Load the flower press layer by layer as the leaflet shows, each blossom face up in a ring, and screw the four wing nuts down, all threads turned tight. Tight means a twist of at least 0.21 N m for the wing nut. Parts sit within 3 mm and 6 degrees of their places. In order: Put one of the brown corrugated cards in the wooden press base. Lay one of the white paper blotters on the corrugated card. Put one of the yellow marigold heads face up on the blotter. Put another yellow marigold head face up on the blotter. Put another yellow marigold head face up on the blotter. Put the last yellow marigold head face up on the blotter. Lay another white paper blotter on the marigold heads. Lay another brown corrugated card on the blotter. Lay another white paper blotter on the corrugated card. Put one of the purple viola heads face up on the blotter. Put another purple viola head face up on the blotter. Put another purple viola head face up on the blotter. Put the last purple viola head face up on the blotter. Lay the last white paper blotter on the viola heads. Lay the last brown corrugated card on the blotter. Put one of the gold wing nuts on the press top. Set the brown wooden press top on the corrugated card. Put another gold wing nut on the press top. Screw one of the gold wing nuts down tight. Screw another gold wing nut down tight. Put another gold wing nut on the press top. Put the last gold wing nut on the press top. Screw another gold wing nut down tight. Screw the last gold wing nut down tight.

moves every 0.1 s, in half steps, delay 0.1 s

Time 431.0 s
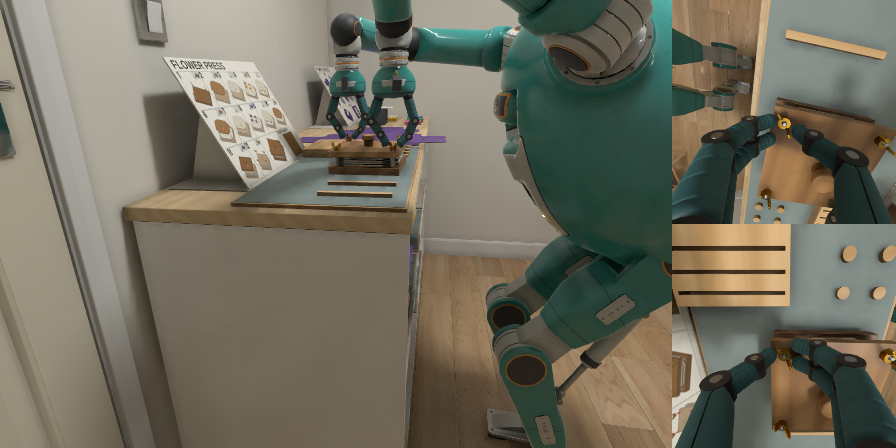C520 R508534511500600500592500462016t500483646i512516646m488516647e554481570 L530535472500600500405500530016t500517645i512484646m488484646e521448404

R504500496500620500500 L504500496501620499500
R503500494500620500500m500499500 L504500496501618499500e487524487
R503500494500618500500 L501502496500618500500t500499500i500501500
R503500494499618501500e500488497 L501500496501618501500e490522490
R500500494500620500500t500502499m500498499 L500500494503618500500
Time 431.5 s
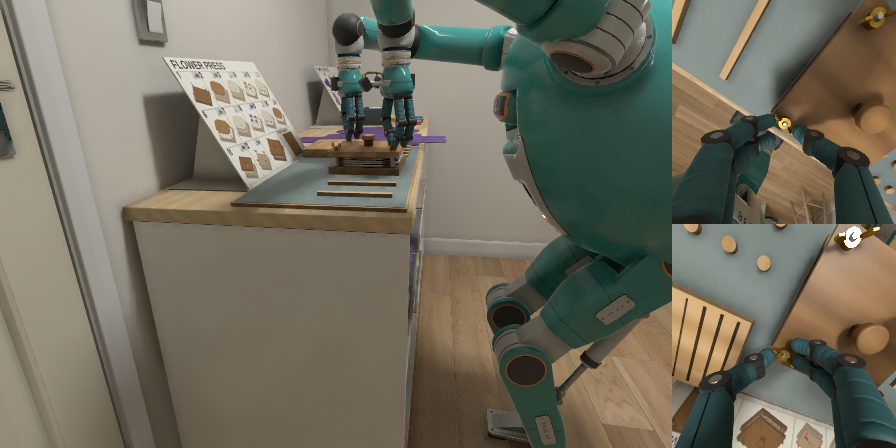C520 R509534510500600500506500400017t500482646i512516646m488517647e554479569 L531535471500600500486500599017t500518646i512483647m488484646e517454401

R497500494500620500500 L498500493500620500500t500499500e491520489
R497500494500618500500 L497502494500620500500t500498500i500502500
R496500496501618501500m500499500e499490496 L497500494500618500500
R496500496501620501500 L496500496500618500500
R494498497500620503500t500502500e499488496 L494500497500620500500t500498499e493520496
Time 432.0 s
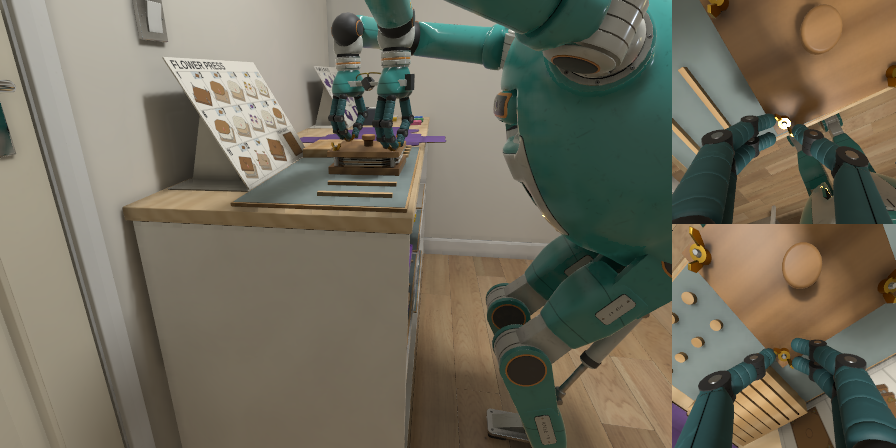C520 R508534509500600501413500451016t500482645i512516646m488516647e553477567 L530535469500600500583500556017t500518646i512484647m488484646e515461398

R493500499499618501500 L493502499500618500500
R494500500499608501500 L493500499501608499500i500501499e496514493
R497496500500532500500 L497496500501532499500
R501492499500442500500e500496500 L503492500500442500500
R504490499500398500500e500498503 L506490500499398501500
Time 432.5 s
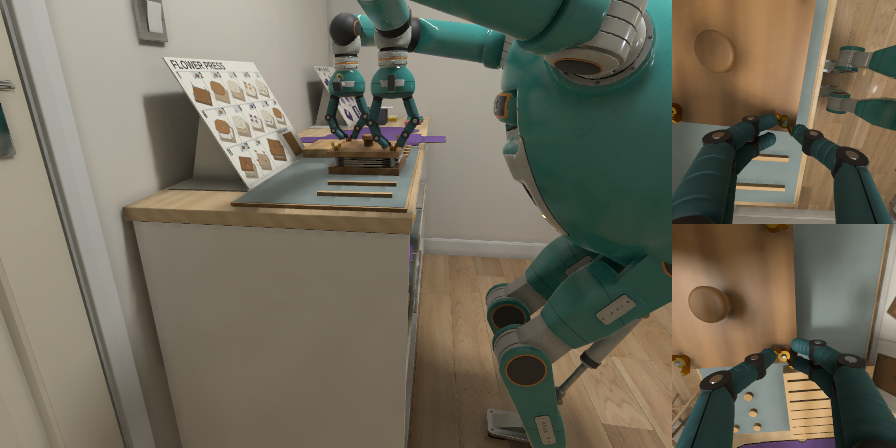C520 R507534508500600500401500516015t500483646i512516646m488516647e553475567 L529534469500600500600500493015t500517645i512485646m488484646e514462398

R507490501500392500500e503502503 L506490500499392501500t500501500i500499500
R507492504501392499500t500499500e501504504 L506490503500392500500t500501500
R504490504501388499500e501504504 L504490504500388500500
R503492503499386499500e501504504 L504492504500386500500
R504496504499384499500 L503496506500384500500
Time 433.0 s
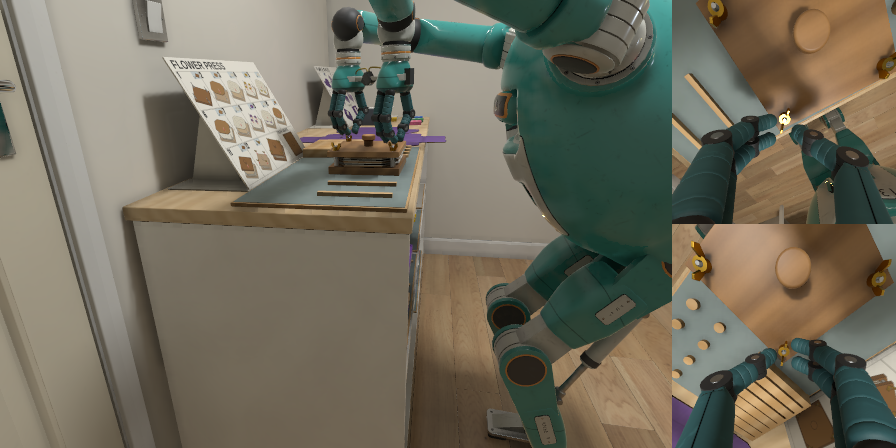C520 R509531509500600500436500423015t500483646i512516646m488516647e554476568 L530532470500600500557500582016t500517645i512484646m488484646e517455399

R503498506501382499500 L503498506499382499500e511474511
R500500506501382499500 L500500506499382499500
R500500506500382500500 L500500506500382500500
R499500507499380499500e501508504 L497500506499382501500e513472513
R497500506500380500500 L497500506499380501500
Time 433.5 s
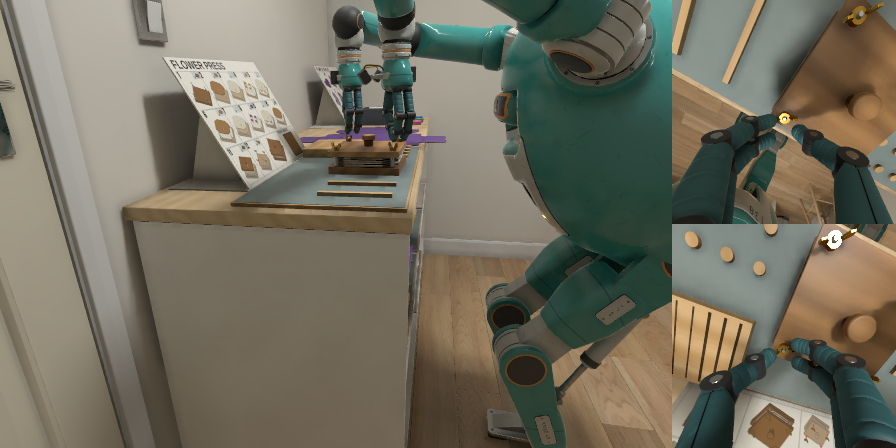C520 R509531510500600500541500409015t500483646i512516646m488516647e554479569 L531531471500600500451500587016t500517645i512484646m488484646e520448402

R496502504500382500500 L496502504500380500500e516472513
R496506501501388499500 L494504503500388500500
R494506500501398499500 L494506503500400500500
R496510501500410500500e499506499 L496510501500410500500e513482513
R499512501500444500500 L497510500500444500500
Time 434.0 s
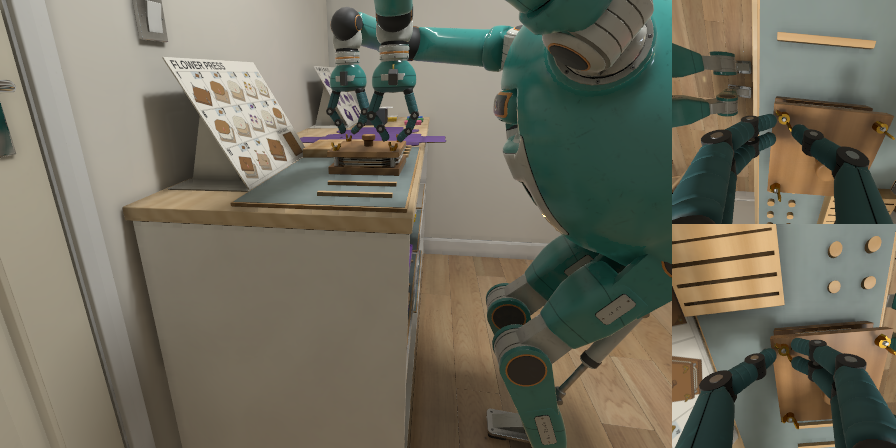C520 R508532511500600500599500489015t500483646i512516646m488516647e554482569 L529532472500600500400500503016t500517645i512484646m488484646e524442406

R500510500500478500500 L500510500500480500500
R500510500500514500500 L501510499500516500500
R501508499500566500500 L504508499500564500500
R504504499500604500500 L504504499500602500500
R506500497499616501500e503490503 L506502497500616500500e484526490
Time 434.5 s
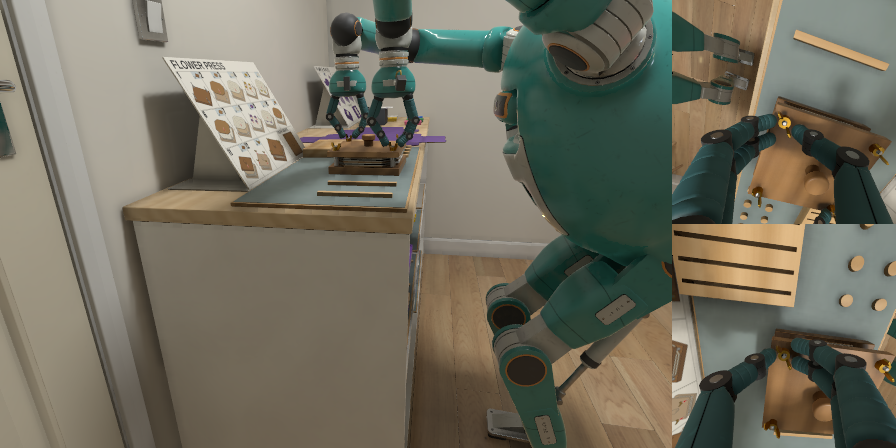C520 R508534511500600500596500474015t500483646i512516646m488516647e554483569 L530535472500600500402500518016t500517645i512484646m488484646e522446405

R504500496500618503500m500501500 L506500497501618499500
R504500496501620501500m500500499 L504500496501620499500e487524487
R503500494500618500500m500499500 L503500494500618500500t500499500
R503500494500618500500m500499500e499488496 L503500494501618501500
R500500494500618500500 L500500494500618500500i500501500
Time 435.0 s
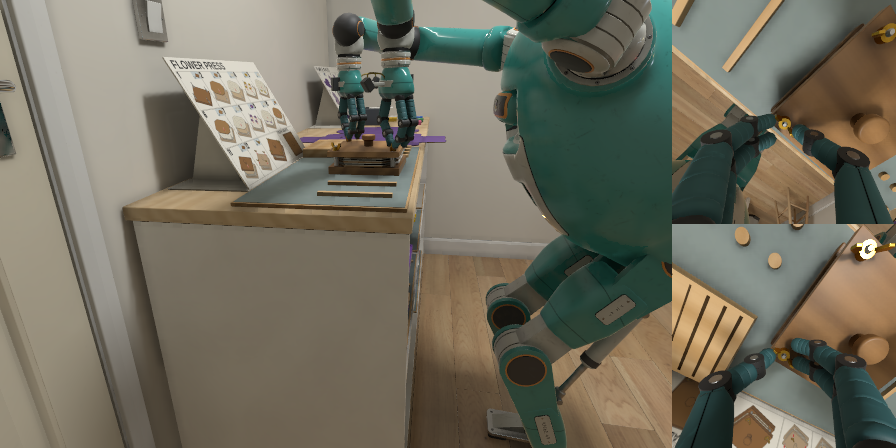C520 R509534510500600500519500402017t500482646i512516646m488517647e554480569 L531535471500600500473500596017t500518646i512483646m488484646e518453402

R498500493500620500500 L500500494500620500500e490522490
R497500494499620501500 L497500494500620500500
R497500494500618503500t500502499e499490496 L497500494500618500500t500498500i500502500e491520489
R496500496500618500500 L496500496501618499500
R494500497500620500500 L496500496501618499500e493520490
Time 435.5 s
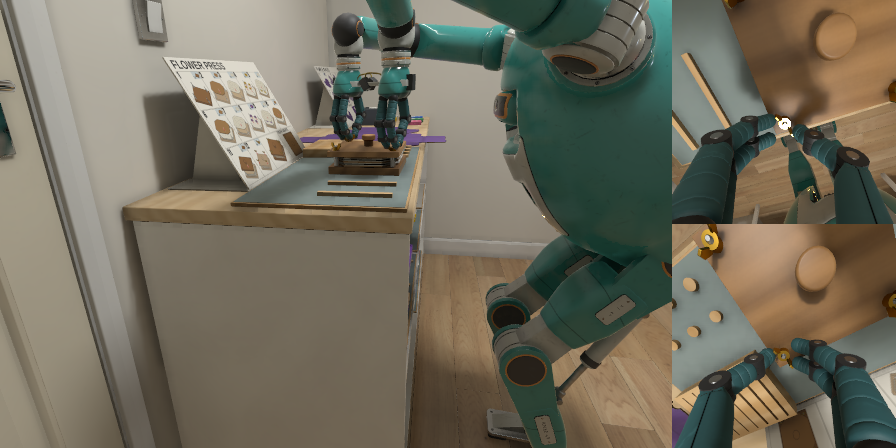C520 R508534509500600500420500440016t500482646i512516646m488516647e553478568 L530535470500600500575500566017t500518646i512483647m488484646e515459399

R494500497500618500500 L494502497500618500500i500502500
R494498500500618503500e500488497 L493500499501620501500e494518497
R494500500500600503500m500498499 L494500500500600500500t500498499
R497500500500556500500 L497500500500554500500
Rt500502500
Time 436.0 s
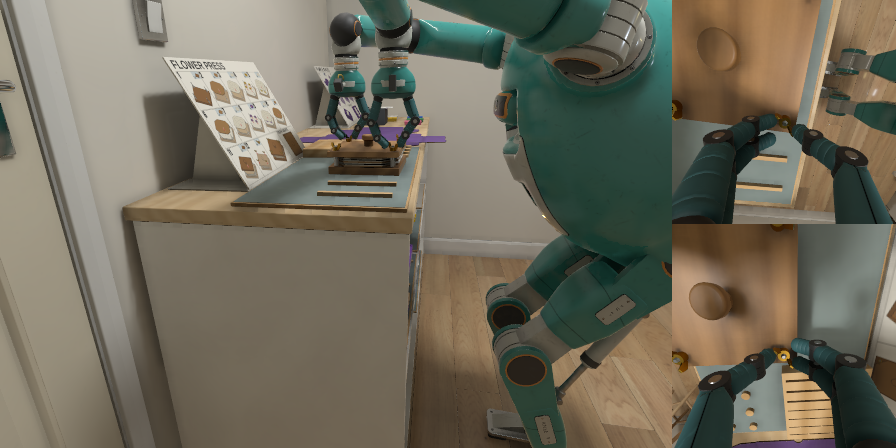C520 R507535508500600500406500535016t500483645i512516646m488516647e553476567 L529535469500600500596500473016t500517646i512484647m488484646e514463398

Rm500499500
hold
R500498500500484500500 L500498500500484500500
R501494499500442500500 L501496499500444500500i500500499
R504492499500408500500e501498501 L504492499500410500500e507480498
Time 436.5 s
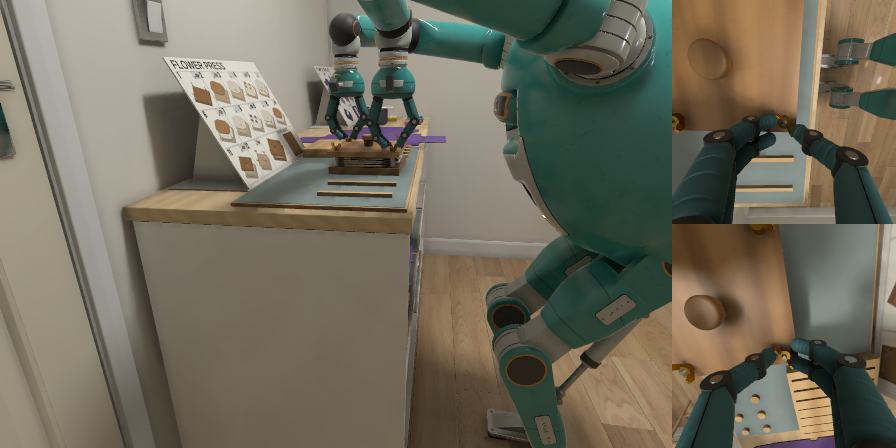C520 R507534508500600500404500528015t500483646i512516646m488515646e553477567 L529535469500600500598500481015t500517645i512485647m488484646e514463398

R506492500500396500500t500500499m500501500e503498503 L506490500500396500500t500500499i500499500e510472501
R504490501500396500500t500499500e503502503 L504490501500396500500t500501500e511472505
R503492506501400499500e501504504 L503492506500400500500e510474507
R499492507501402499500e503506506 L500492506499402499500
R494494506499400499500e501508504 L494494506500400500500
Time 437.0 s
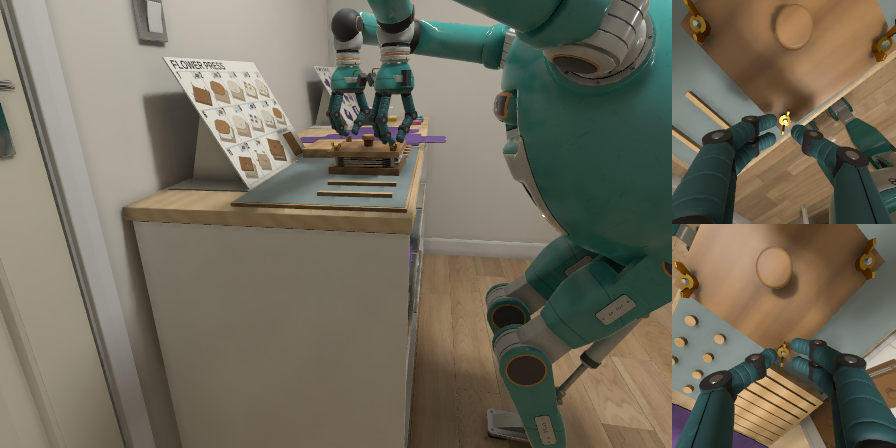C520 R508532509500600500422500438015t500483645i512516646m488516646e553477568 L530532470500600500573500569015t500517645i512484647m488484646e517456399

R493496504499398499500e499504499 L493496504500396500500
R492496503500396500500 L490496502500396500500
R492498500500394500500 L492498500500396500500
R496504496501394499500 L497502494499394499500
R500500494500394500500 L501500496499394499500e514474503
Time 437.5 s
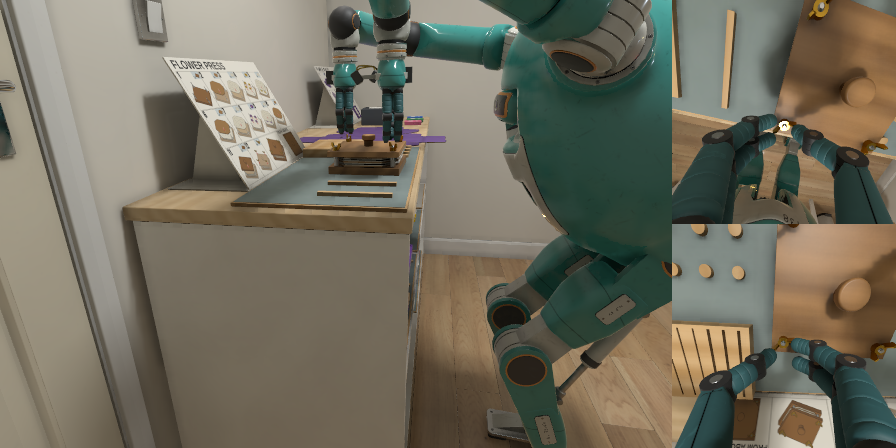C520 R506531510500600500508500400015t500483645i512516646m488516646e552480567 L528532470500600500484500599015t500517645i512484647m488484646e519451400

R503500494500396500500e499502499 L504500496499396501500
R504500496500406500500 L503500497499406501500
R503500497500442500500 L501500499500442500500
R500500500
hold
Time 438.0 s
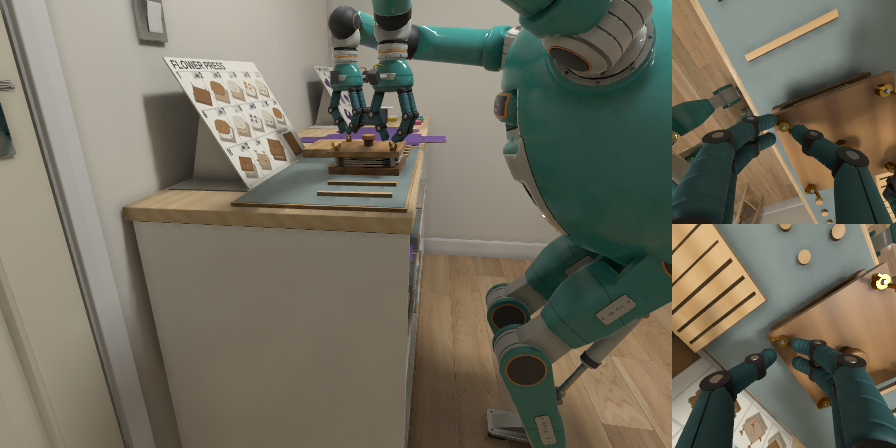C520 R507531509500600500574500433015t500483645i512516646m488516646e552480567 L529532469500600500420500561015t500517645i512484647m488484646e522446401

hold
R500500500500500500500
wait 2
R500508500 L500506500
R500514500500502500500 L500514500
R500520500 L500520500500502500500
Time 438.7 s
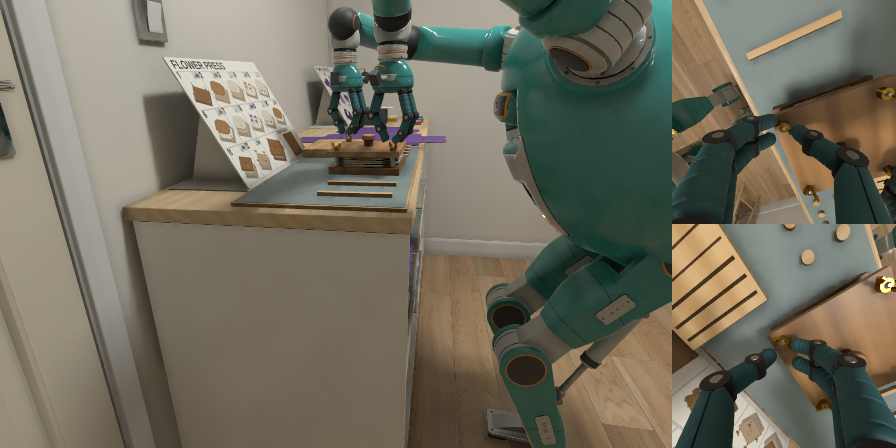C520 R507532509500600500574500432015t500483645i512516646m488516646e552481567 L529533469500600500421500561015t500517645i512484647m488484646e521447401

R500520500500508500500 L500518500500510500500
R499512501500544500500 L499512501500548500500
R497504503500584500500e501494501 L497504503500588500500e489520497
R497500506500602500500 L496500504500608500500
R499498507501604501500 L497500506500612500500e489520497
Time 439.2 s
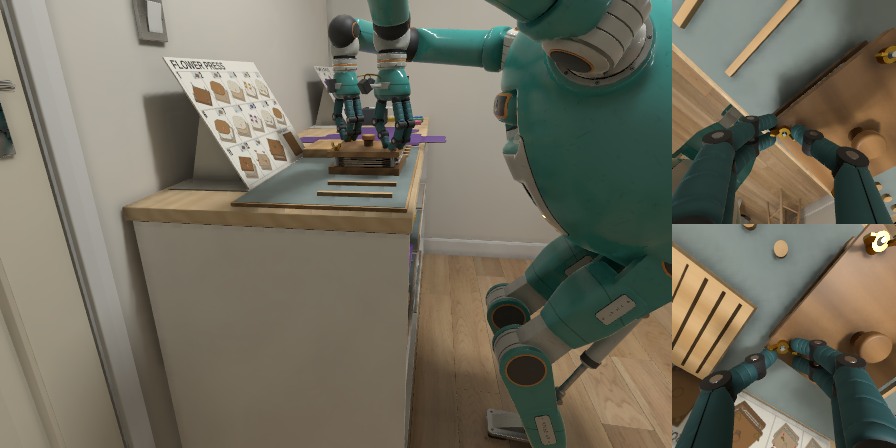C520 R506535509500600500530500405015t500483645i512516646m488516646e552482568 L528536470500600500466500594016t500517645i512484647m488484646e519452401

R500500506501604501500 L499500507501612499500
R500500506500606500500 L502500507503614500500
R500500506500606500500e504490504 L503500506501614501500e492518500
R503498506500606500500t500499500 L503500506500612500500t500500501m500501500
R504498504500606503500 L504500504500612500500
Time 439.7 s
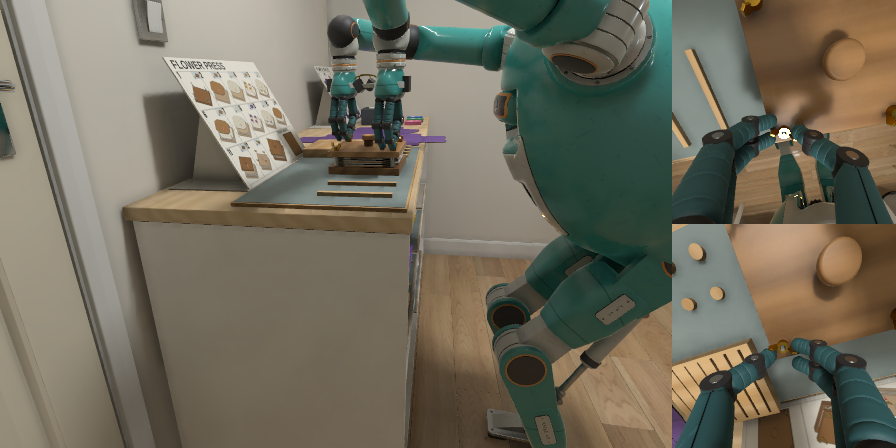C520 R506535511500600500436500423016t500483645i512516647m488516646e553480568 L528536472500600500566500575016t500517645i512484647m488483647e516457401

R504500504500606503500e504492504 L506500503501614499500e493518499
R506500503500604500500 L506500503500614500500t500501500
R506500500500604500500 L506500500500612500500
R506500500500606500500i500499500e504490501 L506500500500612500500e493518496
R506500500499606501500 L506500500503608500500
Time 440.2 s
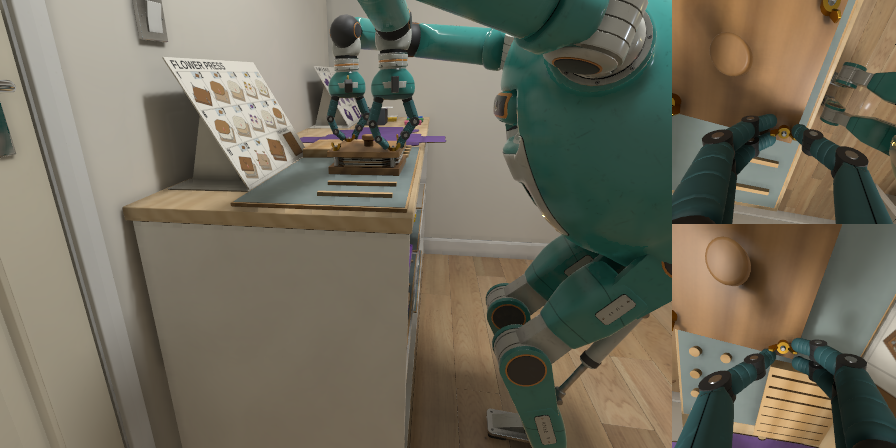C520 R508535511500600500401500512016t500482645i512516647m488516646e554478569 L530536472500600500598500479016t500518646i512484647m488484647e514463401

R504500499499606501500 L504500499500588500500m500501500
R504500496500602500500e501490499 L503500497500564500500e499506501
R504500496500582500500t500501500 L503500497500552500500
R503500497501560501500 L503500497500550500500
R500500497500552500500 L501500499500552500500t500499500
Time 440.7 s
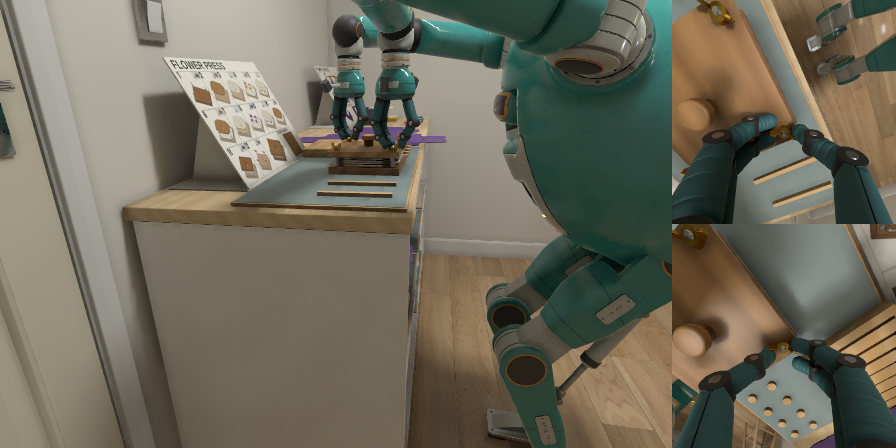C520 R509535511500600500441500581016t500483645i512516647m488516646e555476569 L530536472500600500566500425016t500518646i512484647m488484647e513466401

R500500497500552500500 L501500499500552500500
R500500497500552500500 L501500499500550500500t500499499e499506499
R500500497500550500500e501492499 L501500499501548499500
R500500497500550500500 L501500499501530499500
R500500497501548501500 L501500499500512500500m500502499
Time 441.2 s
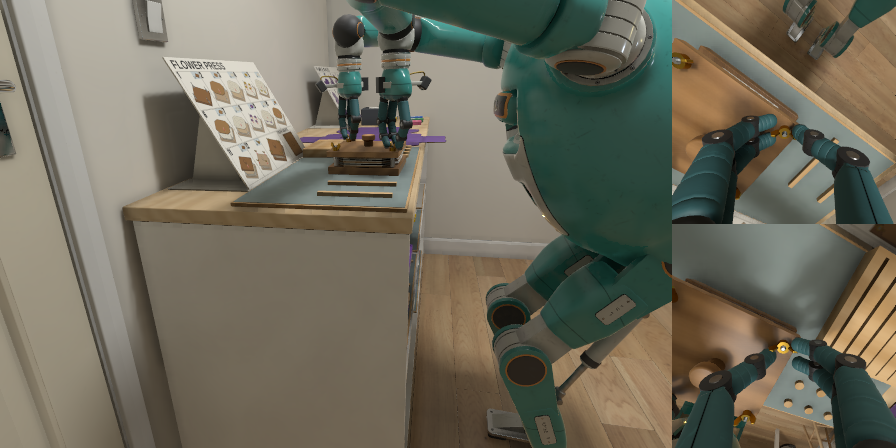C520 R509535510500600500485500599016t500483645i512516647m488516646e555475569 L531536471500600500530500405017t500518645i512484647m488484647e512468400

R499500499501530501500
R497500500500512500500
hold
Lt500498500
R500500500500500500500
Ri500498499
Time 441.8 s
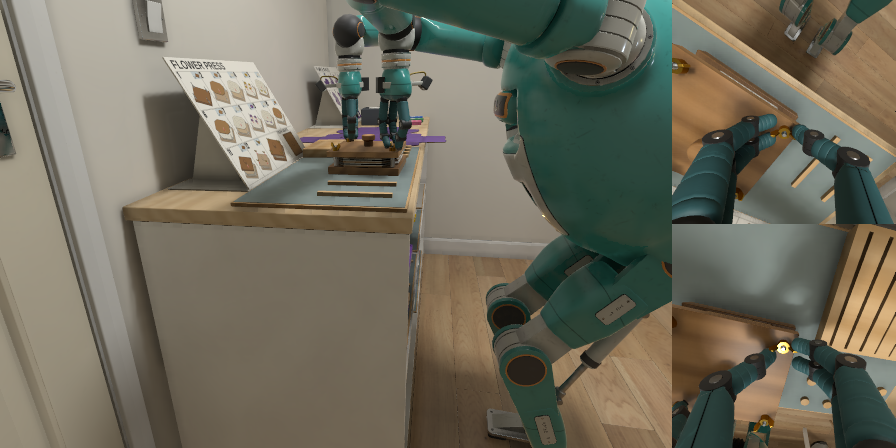C520 R509535510500600500498500600016t500483645i512517647m488516646e555474569 L531536471500600500529500404016t500517645i512484647m488484647e512468400

hold
hold
R499500501500492500500t500497500i500500499m500503500 L501500501500490500500t500501499i500497500m500500499
R497500503500480500500t500487500i500510500m500511500 L501500501500478500500t500510499i500489500m500490499
R497496503500472500500t500479500i500519500m500516500 L500498503500472500500t500520499i500483500m500481499
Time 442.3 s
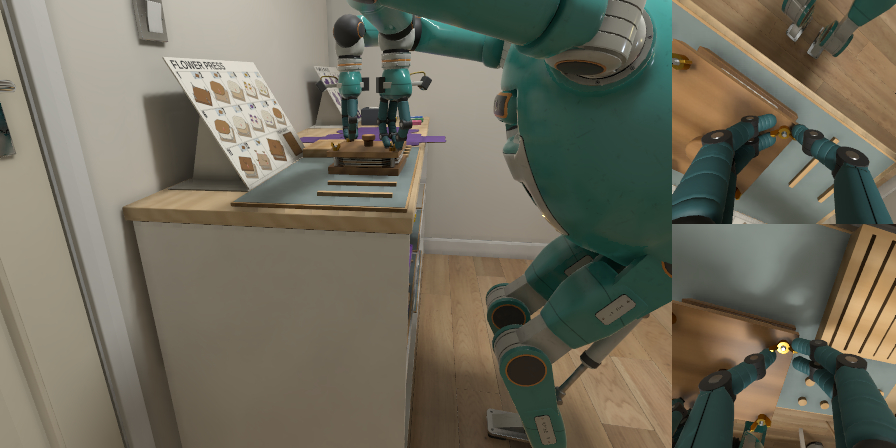C520 R509535510500600500490500600022t500479645i512518646m488520647e555475569 L531536471500600500537500407021t500520645i512481647m488482646e512467400

R499492501500470500500t500479500i500520500 L499492501500470500500t500520499m500479500
R503484500500474500500t500491500i500509500 L499484499500476500500t500509500m500489500
R509474506500478500500t500501500i500501500 L498474493500480500500t500501501m500498501
R523462517500470500500 L493464476500472500500t500497501m500502501
R540456531499456499500 L487458459500460500500e516472452
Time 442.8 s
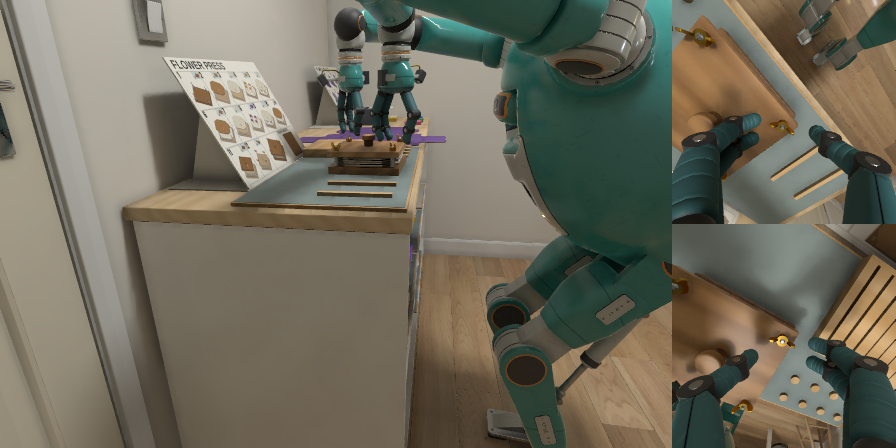C520 R511529512500600500464500593051t500464646i512534647m488532647e557473571 L530530469500600500559500420052t500535645i512467647m488465647e514464397

R560454544499436499500 L479454441500440500500e524468432
R574454555500420500500 L472454425499424499500m500501500e531472416
R582454562501412499500 L470454416499416499500e540474410
R582456565500410497500 L469452414499414501500
R576458560500416497500 L472456420499420501500
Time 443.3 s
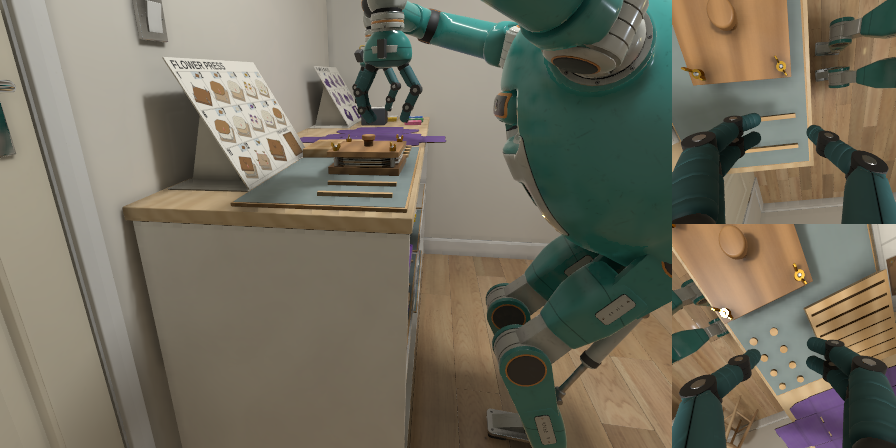C520 R531517527499600500411499545050t500465646i512533647m488533647e576469586 L523517449500600501597501477050t500534645i512467647m488467647e523457374

R569462553500426497500 L474462430499428499500
R550472540500444497500 L481472448499446499500
R533482526500464497500e541490515 L488482466499466499500
R516492513501482499500 L493492485499484501500
L496498496499494501500
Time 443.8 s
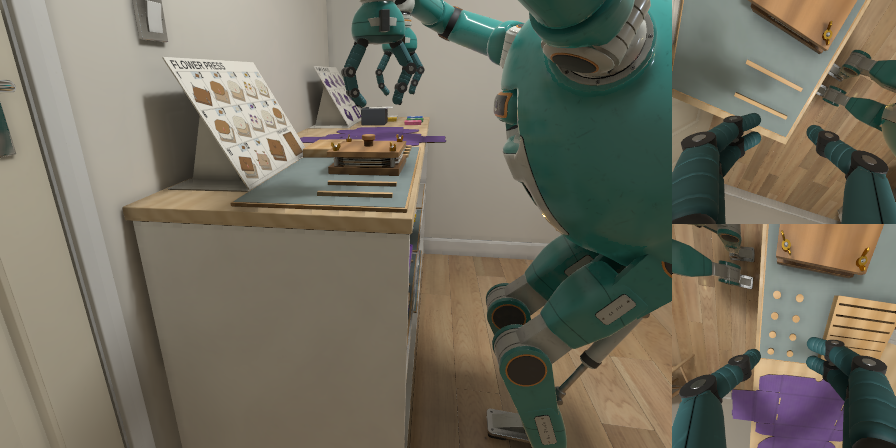C520 R543510536500600500400500501050t500465646i512533647m488533647e590467592 L519511436500600501598500521050t500534645i512467647m488467647e530456363

hold
hold
hold
hold
hold
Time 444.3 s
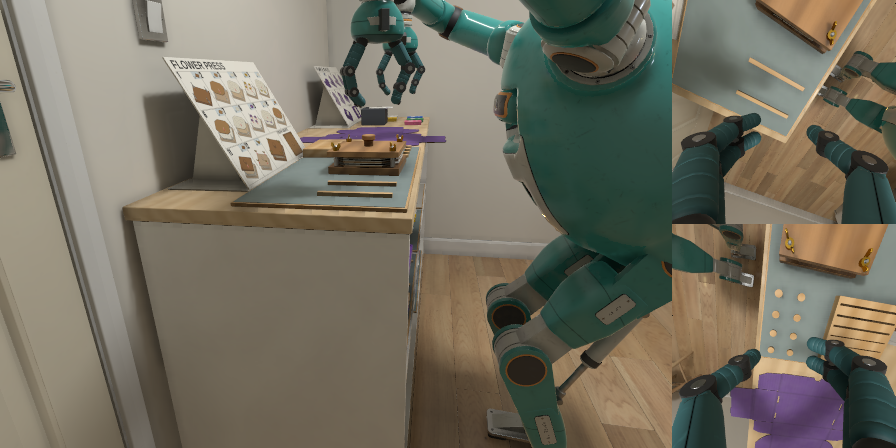C520 R543510536500600501400500501050t500465646i512533647m488533647e590467592 L518511436500600500598500521050t500534645i512467647m488467647e530456363

hold
hold
hold
hold
hold
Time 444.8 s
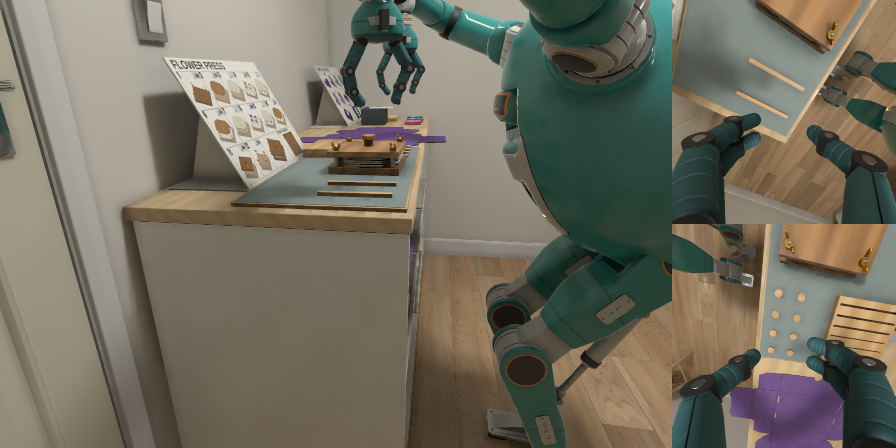C520 R543510536500600501400500501050t500465646i512533647m488533647e590467592 L518511436500600500598500521050t500534645i512467647m488467647e530456363

done
